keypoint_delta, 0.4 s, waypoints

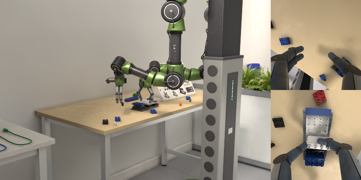R 69 472 2283, 2 100 5, 87 1 -50, 41, tips 0 -30 144, 12 12 139, -12 43 146. L -96 427 2084, 0 100 0, 5 0 100, 66, tips 0 42 146, 12 -41 147, -12 -41 147. Base. Camera 1310, 0 17 98, 100 0 0

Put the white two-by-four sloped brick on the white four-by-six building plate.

R502526506515500485489499501t500527491i500502504m500467494 L501500500499499505499499496t500500500i500500500m500500500 B500500500
